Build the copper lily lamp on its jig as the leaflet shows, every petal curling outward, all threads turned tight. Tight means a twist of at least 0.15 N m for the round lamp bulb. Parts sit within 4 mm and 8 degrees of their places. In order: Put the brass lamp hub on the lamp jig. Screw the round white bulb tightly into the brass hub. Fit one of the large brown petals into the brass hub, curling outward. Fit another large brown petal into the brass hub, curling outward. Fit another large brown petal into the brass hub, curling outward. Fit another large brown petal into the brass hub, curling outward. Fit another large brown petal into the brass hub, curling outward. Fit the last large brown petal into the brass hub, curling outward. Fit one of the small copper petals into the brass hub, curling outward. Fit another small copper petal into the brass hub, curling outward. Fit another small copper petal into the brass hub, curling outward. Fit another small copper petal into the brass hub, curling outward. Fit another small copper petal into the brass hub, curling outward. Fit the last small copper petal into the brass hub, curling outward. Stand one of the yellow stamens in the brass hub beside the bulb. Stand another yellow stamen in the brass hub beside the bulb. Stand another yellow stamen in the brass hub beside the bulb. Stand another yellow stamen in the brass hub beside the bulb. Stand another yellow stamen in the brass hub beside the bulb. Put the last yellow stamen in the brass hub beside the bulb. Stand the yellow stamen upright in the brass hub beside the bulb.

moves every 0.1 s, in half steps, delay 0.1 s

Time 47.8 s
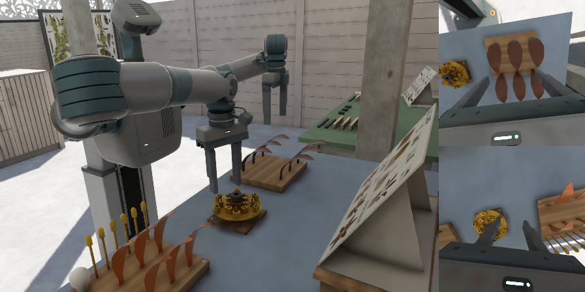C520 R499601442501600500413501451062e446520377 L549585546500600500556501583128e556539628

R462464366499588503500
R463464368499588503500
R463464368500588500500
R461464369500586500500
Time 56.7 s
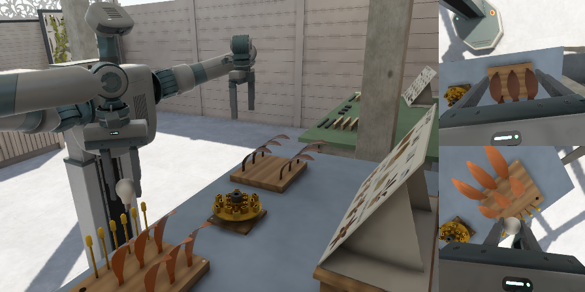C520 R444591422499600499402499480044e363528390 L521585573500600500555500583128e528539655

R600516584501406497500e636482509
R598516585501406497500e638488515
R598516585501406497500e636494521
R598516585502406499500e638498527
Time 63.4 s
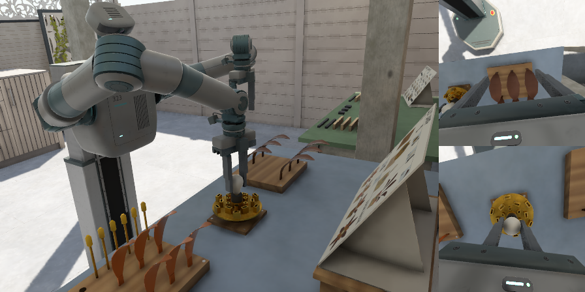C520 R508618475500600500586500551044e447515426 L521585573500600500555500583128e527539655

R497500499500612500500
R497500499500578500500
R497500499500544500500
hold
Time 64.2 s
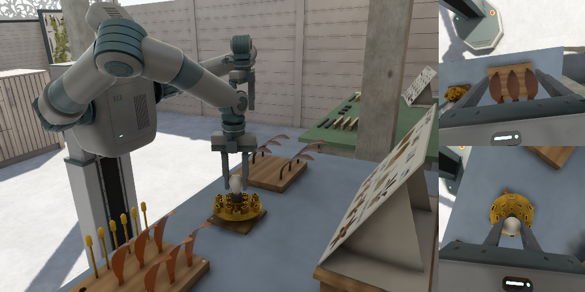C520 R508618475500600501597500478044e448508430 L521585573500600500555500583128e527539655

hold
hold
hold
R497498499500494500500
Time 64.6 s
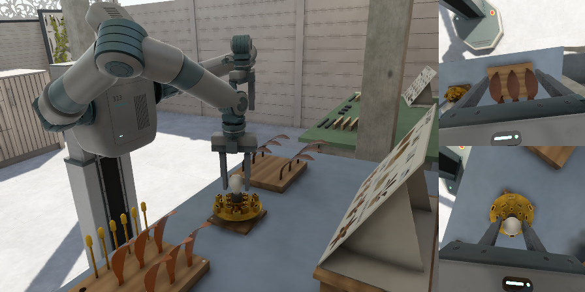C520 R508618475500600501597500477056e448508430 L522585573500600500555500583128e527539655

R497498499500476500500
R497498499500450500500
R497498499499414498500
R497500499499386498500
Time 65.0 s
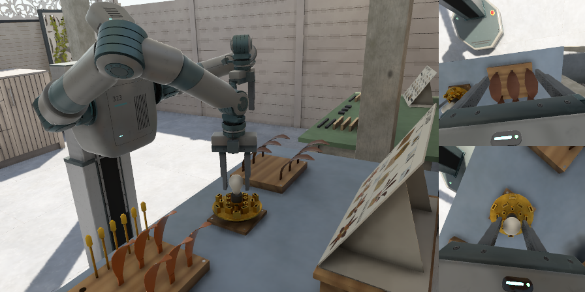C520 R508618475500600500599500489056e448509429 L521585573500600500555500583128e527539655

R497498499499368498500
R498498501500360500500
R497498499500356500500e502540480
R497500499500354500500
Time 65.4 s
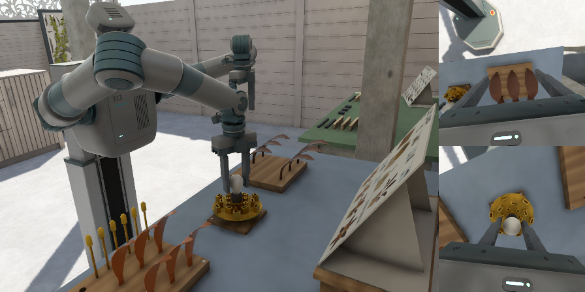C520 R508618475500600500584500554056e447515425 L521585573500600500555500583128e527539655

R497498499499354498500
R497500499500356500500
R497498499500356500500e501534486
R497500499500356500500
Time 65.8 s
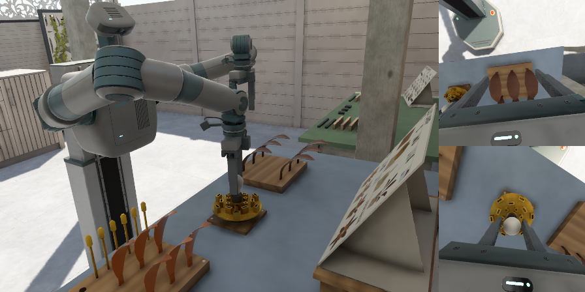C520 R508618475500600500518500598056e447521422 L521585573500600500555500583128e527539655

R498498501502354499500
R497498499500354500500e501530490
R497498499500354500500
R497498499499356498500
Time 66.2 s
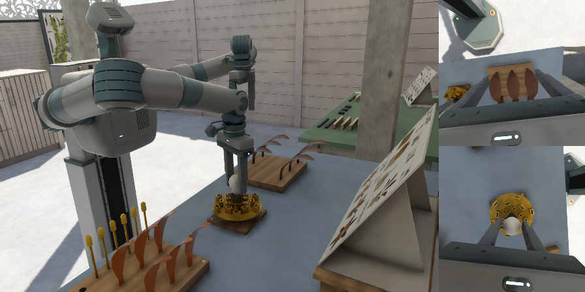C520 R508618475500600500440500580056e447526420 L521585573500600500555500583128e527539655

R497500499500356500500e503526493
R497498499500356500500
R497498499500354500500
R496500500500354500500
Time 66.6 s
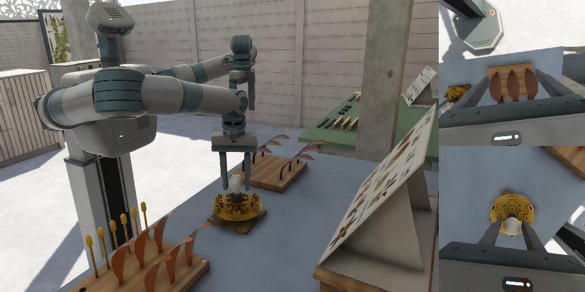C520 R508618475500600500401500511056e447530418 L521585573500600500555500583128e527539655

R497498499500354500500e502522496
R497498499500356500500
R497498499500356500500
R498498501500356500500e500518496
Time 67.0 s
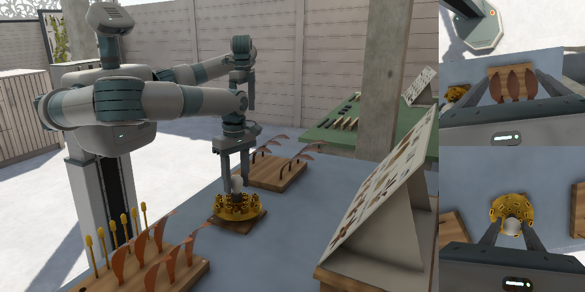C520 R508618475500600500424500435056e447534417 L521585573500600500555500583128e527539655

R497500499500356500500
R497498499500360500500
R497498499500392500500
R497498499499428498500
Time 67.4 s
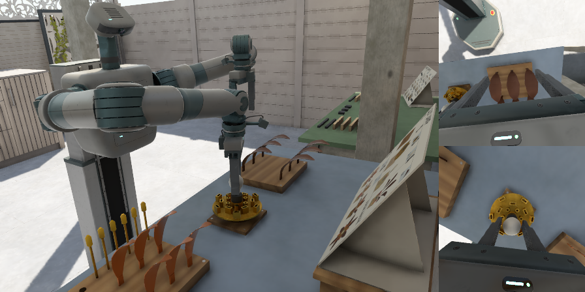C520 R508618475500600500495500400056e447537417 L521585573500600500555500583128e527539655

R497498499499464498500
hold
hold
hold
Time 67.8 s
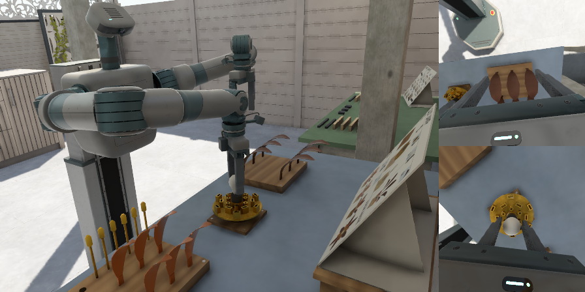C520 R508618475500600500527500404056e447538416 L521585573500600500555500583128e527539655

hold
R497498499500500500494
hold
R497498499500500500494
R497498499500500500494
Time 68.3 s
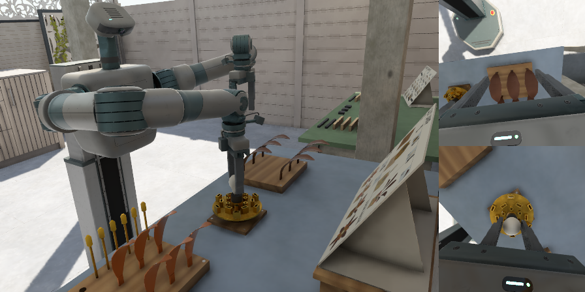C520 R508618475500600500527500404050e447538416 L521585573500600500555500583128e527539655

R497498499500500500494
hold
R497498499500500500494
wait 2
R497498499500522500500
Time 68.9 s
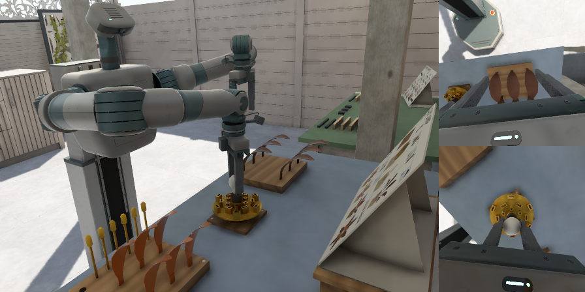C520 R508618475500600500527500404043e447538416 L521585573500600500555500583128e527539655

R497500499500550500500e501494502
R497500499502588499500
R497500499500616500500
R497500499500634500500e500482504
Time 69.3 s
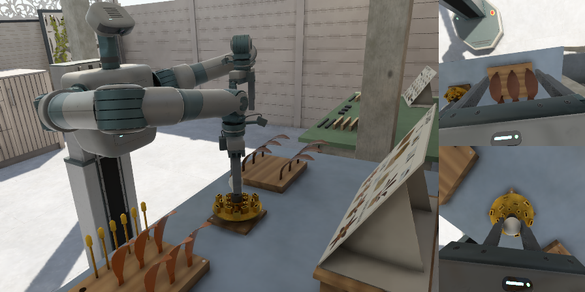C520 R508618475500600500496500400043e447537417 L521585573500600500555500583128e527539655

R497500499500640500500
R497500499502644499500
R497500499502644499500
R497500499502646499500e501482506
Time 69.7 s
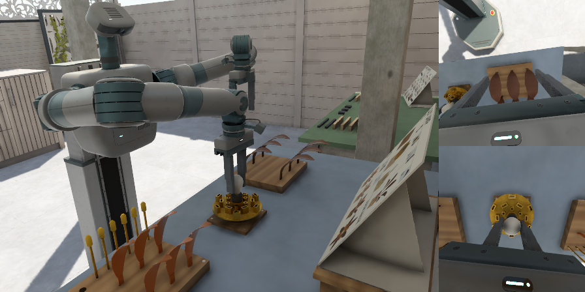C520 R508618475500600500426500432043e447534417 L521585573500600500555500583128e527539655

R497500499500644500500
R497500499500646500500
R497500499500646500500
R497500499500646500500e501476509
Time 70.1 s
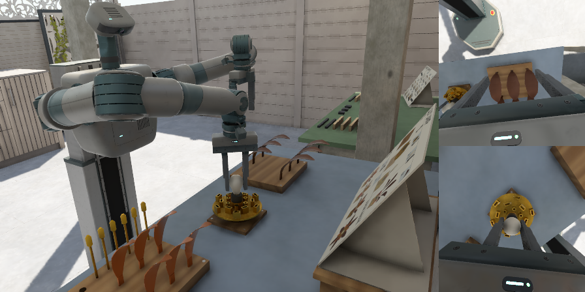C520 R508618475500600500400500508043e447531418 L521585573500600500555500583128e527539655

R497500499500644500500
R497500499500644500500
R497500499500644500500
R497500499500646500500e504474514
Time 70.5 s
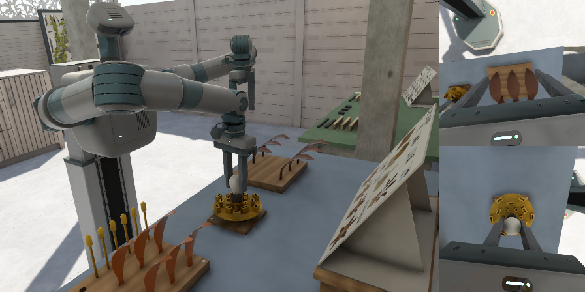C520 R508618475500600500437500578043e447527420 L521585573500600500555500583128e527539655

R497500499500646500500
R497500499500646500500
R497500499500646500500
R497500499500644500500e505468520
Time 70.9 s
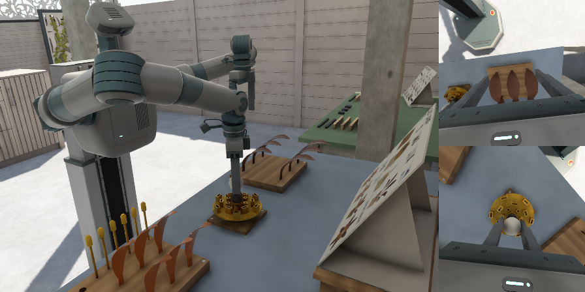C520 R508618475500600500515500599043e447522422 L521585573500600500555500583128e527539655

R497500499500644500500
R497500499500646500500
R497500499500646500500
R497500499500646500500
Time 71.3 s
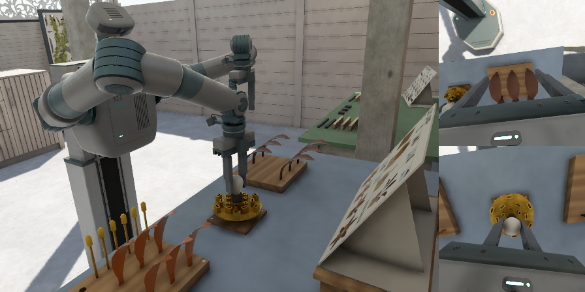C520 R508619475500600500582500557043e447517425 L521585573500600500555500583128e527539655

R497500499500638500500
R497500499500606500500e506472525
R497500499500570500500
hold
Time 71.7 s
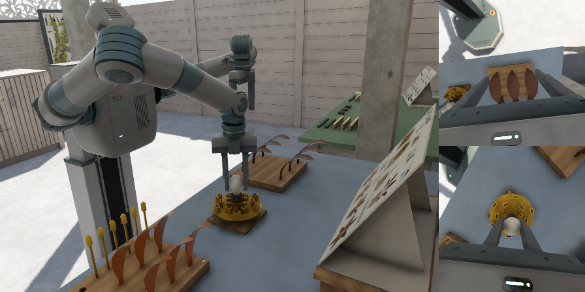C520 R508619475500600500599500489043e448511428 L521585573500600500555500583128e527539655

hold
hold
R497498499500502500500
hold
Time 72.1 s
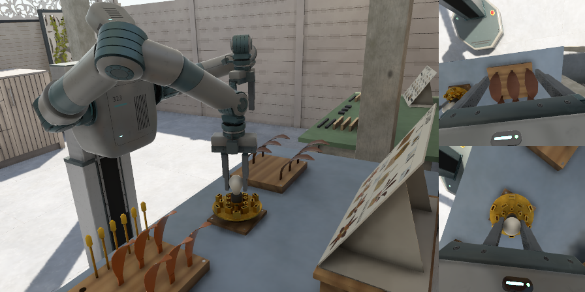C520 R508619475500600500598500479043e448510429 L521585573500600500555500583128e528539655

hold
R497498499500500500513
hold
hold
hold
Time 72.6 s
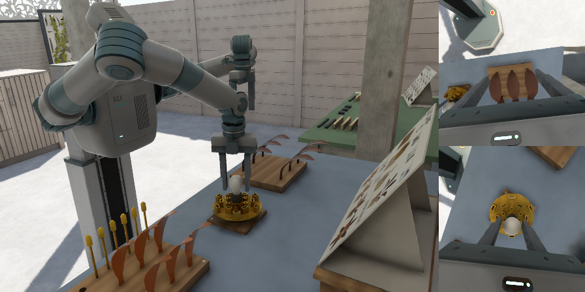C520 R508619475500600500598500479056e448510429 L521585573500600500555500583128e527539655

R497498499500488500500
R497498499500466500500
R497500499500432500500
R497500499500398500500
R497500499499374498500
